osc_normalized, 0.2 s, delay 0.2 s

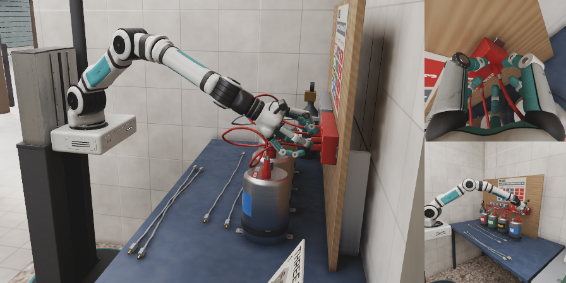R 879 -287 313, 87 10 -49, -50 22 -84, 55, tips 0 -35 146, 33 -11 146, 21 29 147, -21 28 146, -34 -11 146. Base. Camera 868 -1380 635, -21 93 -29, 97 23 0

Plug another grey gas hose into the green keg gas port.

[-0.161, -0.003, 0.197, -0.038, 0.012, 0.012, 0.32, 0.000, 0.000, 0.000, 0.000, 0.000, 0.000, 0.000, 0.000, 0.000, 0.000, 0.000, 0.000, 0.000, 0.000, 0.000, 0.000, 0.000, 0.000]
